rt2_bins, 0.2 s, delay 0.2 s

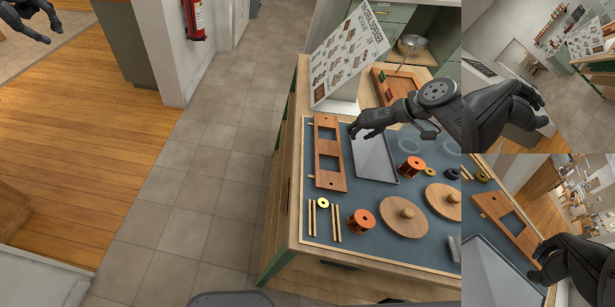R 550 -415 83, 19 -11 -98, 27 96 -5, 22, tips 13 22 104, 20 56 106, 5 57 105, -8 34 56, -18 33 50. L 572 329 383, 36 -11 -93, -79 50 -36, 16, tips 13 -25 105, 20 -53 105, 5 -54 106, -8 -34 55, -18 -33 50. Base. Head -2 52. Camera 128 -3 560, 61 -2 -79, -4 -100 0

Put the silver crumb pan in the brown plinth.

0 128 128 128 128 128 128 186 128 128 128 128 128 128 128 128 128 128 128 128 128 128 128 128 128 128 128 128 128 202 128 128 128 128 128 128 128 128 128 128 128 128 128 128 128 128 128 128 128 128
